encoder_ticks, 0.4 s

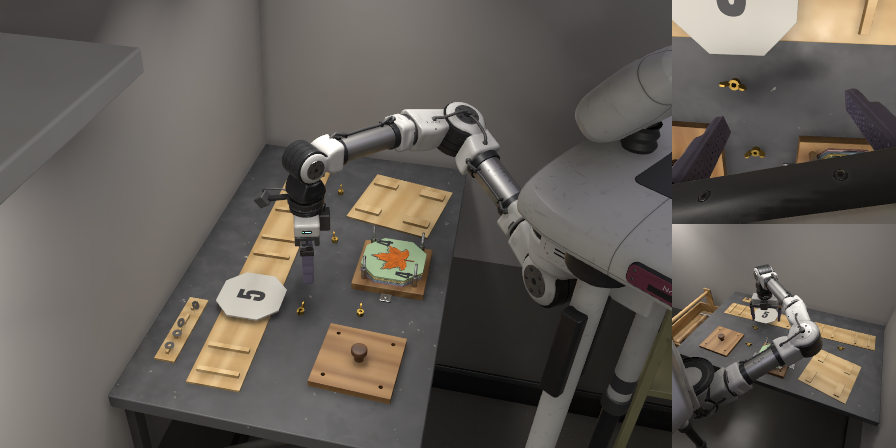R joints 19 110 -81 103 112 -94 34, 627 276 90, 0 -1 -100, 78 -62 0, 110. Torso joints 516. Base. Camera -222 960 987, 60 -53 -60, -66 -75 1
2267,3305,1125,3215,3324,977,2435,110,516,0,0,2048

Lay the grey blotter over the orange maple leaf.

2162,3285,1080,3110,3287,983,2364,110,516,0,0,2048
